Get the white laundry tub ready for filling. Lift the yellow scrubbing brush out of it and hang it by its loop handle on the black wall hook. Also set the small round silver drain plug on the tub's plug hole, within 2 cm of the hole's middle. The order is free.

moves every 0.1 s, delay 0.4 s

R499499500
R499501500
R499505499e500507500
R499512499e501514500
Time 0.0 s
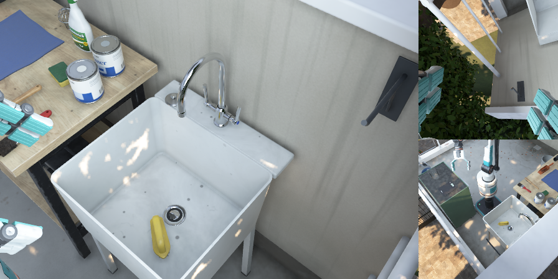C552 R454596304565575513485496599120e317600343

R499518499e500519500
R499522500e498521501
R498525500e497522501
R498522500e498521501
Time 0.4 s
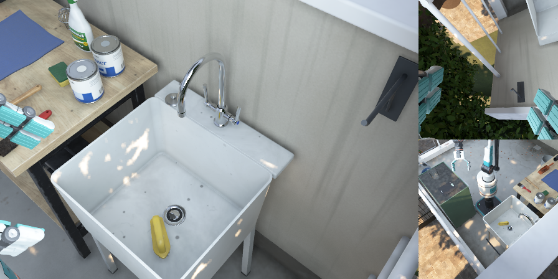C552 R454598304565575513485496599120e317601343

R499519499e500520500
R499518499e501520500
R499519500e500520500
R499519500e500520500
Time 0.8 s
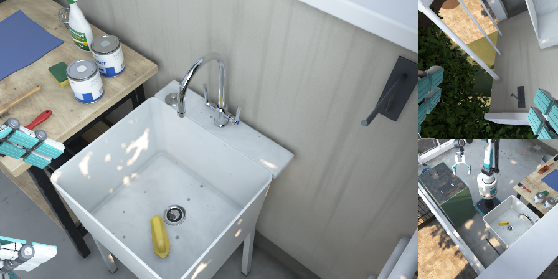C552 R454609304565575513485496599120e316610343

R499519500e500520500
R499518499e501520500
R499518499e500520500
R499519500e500520500
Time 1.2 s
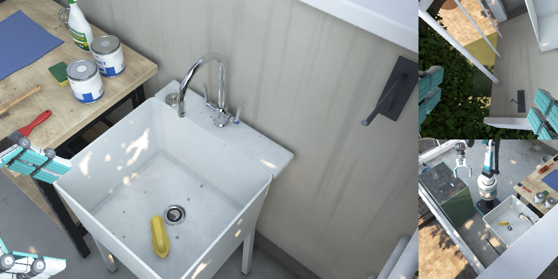C552 R454618304565575513485496599120e316619343

R499519500e500520500
R498518500e500520500
R498515499e502520499
R499509499e503515498
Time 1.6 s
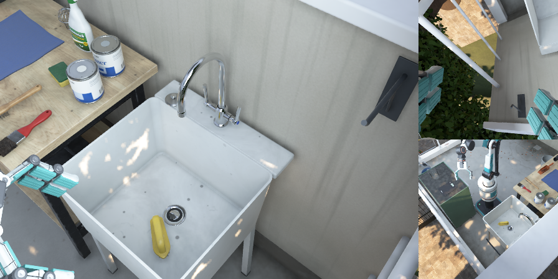C552 R454628304565575513485496599120e317630343

Re502507499
hold
hold
hold
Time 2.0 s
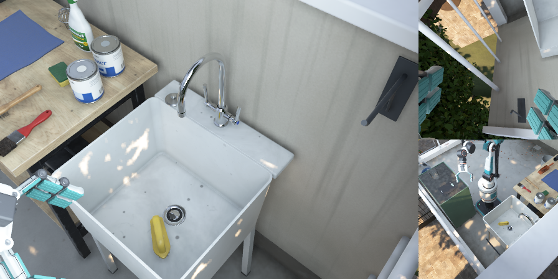C552 R454634304565575513485496599120e317638343

R499501501
R503509506499497501500
R507520512498494502500
R512531519496491504500
R514538524495489505500
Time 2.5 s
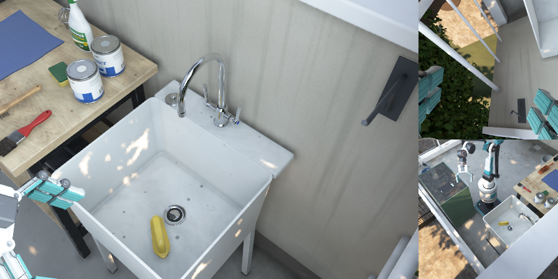C552 R454634304565575513485496599120e317639343

R513542527495488505500
R512542528495488505500
R510542528495487505500
R509543529495487505500
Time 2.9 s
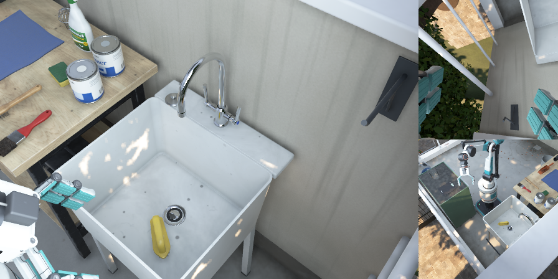C552 R457643310561577515477499597120e317639342

R506543529495488505500
R504542530494488505500
R502542530494488505500
R501542530495489505500
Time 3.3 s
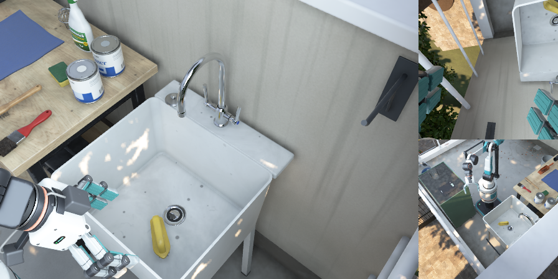C552 R463663322552583519459505591120e317639339

R499541531495489505500
R497541531494489504500
R494541531494489504500
R492541532494489504500
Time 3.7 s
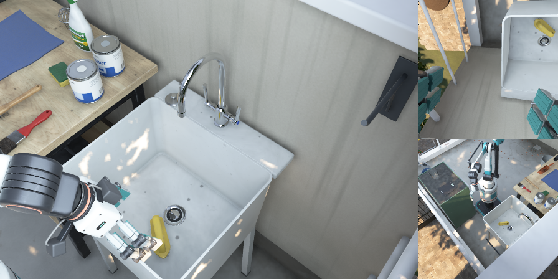C552 R466683336543588520443509581120e319638336

R491540532494489504500
R489539532494489504500
R487539532494490503500
R486539532494490503500
